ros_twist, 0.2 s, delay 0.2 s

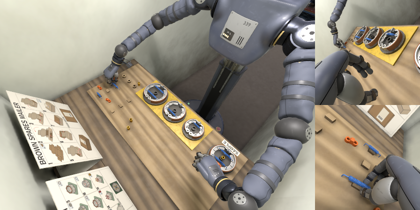R 559 -437 33, 0 0 -100, 100 1 0, 0, tips 14 38 125, 16 60 126, 6 43 74, -10 40 66, -21 39 59. L 565 272 144, 1 -24 -97, 44 87 -21, 31, tips 15 -24 124, 24 -70 125, 7 -70 126, -10 -40 66, -22 -39 60. Base. Camera 806 240 800, -39 -40 -83, -75 66 3

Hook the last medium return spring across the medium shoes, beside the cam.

right_twist: {linear: {x: -0.002, y: 0.006, z: 0.077}, angular: {x: 0.00, y: 0.00, z: 0.00}}
right_gripper: {position: 0.000}
right_thumb: {thumb_x: -0.003, thumb_y: -0.012, thumb_z: 0.006}
right_index: {index_x: -0.007, index_y: 0.019, index_z: 0.008}
right_middle: {middle_x: 0.000, middle_y: 0.001, middle_z: -0.012}
right_ring: {ring_x: 0.000, ring_y: 0.000, ring_z: -0.013}
right_little: {little_x: 0.002, little_y: -0.001, little_z: -0.007}
left_twist: {linear: {x: 0.000, y: 0.000, z: 0.000}, angular: {x: 0.00, y: 0.00, z: 0.00}}
left_gripper: {position: 0.031}
left_thumb: {thumb_x: 0.000, thumb_y: 0.000, thumb_z: 0.000}
left_index: {index_x: 0.000, index_y: 0.000, index_z: 0.000}
left_middle: {middle_x: 0.000, middle_y: 0.000, middle_z: 0.000}
left_ring: {ring_x: 0.000, ring_y: 0.000, ring_z: 0.000}
left_little: {little_x: 0.000, little_y: 0.000, little_z: 0.000}
cmd_vel: {linear: {x: 0.000, y: 0.000}, angular: {z: 0.00}}
